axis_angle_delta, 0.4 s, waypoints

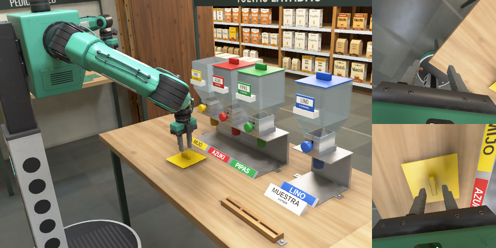R 465 -289 65, 0 0 -100, 99 11 0, 35. L 424 360 361, 0 1 -100, 46 -89 -1, 60. Base. Camera -245 -1495 710, 48 80 -36, 84 -54 -8

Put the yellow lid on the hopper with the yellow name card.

right position: -0.3 -0.1 -3.8; rotation: -0.98 -0.20 0.03 0.7
left position: 0.0 0.0 0.0
base: 0.0 0.0 0.0
